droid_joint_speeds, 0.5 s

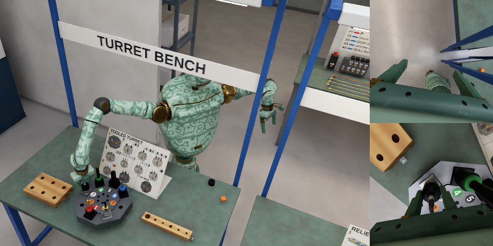R joints 28 117 -81 85 147 -53 137, 132 -711 142, -1 0 -100, -16 99 0, 41. L joints 73 86 -45 139 133 -125 112, 338 367 330, 31 11 -94, 30 -95 -1, 110. Torso joints 400. Base. Camera 1318 -885 1511, -65 43 -63, 50 86 7

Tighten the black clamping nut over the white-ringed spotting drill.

[-0.20, 0.02, 0.07, 0.00, 0.16, 0.08, 0.58, 0.72, 0.00, 0.01, 0.00, 0.01, 0.00, 0.01, -0.01, 0.00, 0.000, 0.000, 0.000, 0.000]
